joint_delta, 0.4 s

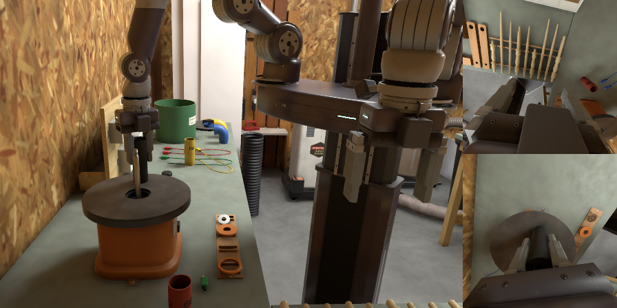R joints 24 55 -12 120 0 18 -100, 408 -343 235, 0 0 -100, -97 24 0, 36. L joints 10 18 17 116 0 28 35, 388 247 334, 1 0 -100, 71 -70 0, 94. Torso joints 855. Base. Camera 882 388 541, -71 -63 -32, -67 74 3

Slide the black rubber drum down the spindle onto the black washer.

R498482497508501514500496 L500500500501500500499500 B500500500
